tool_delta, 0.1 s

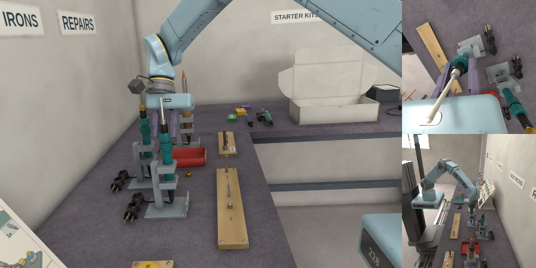R -110 208 661, -9 91 -41, -98 0 20, 30. Base. Camera 404, -2 31 95, 100 7 0

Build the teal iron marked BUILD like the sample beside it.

R497499497482500539497 B500500500
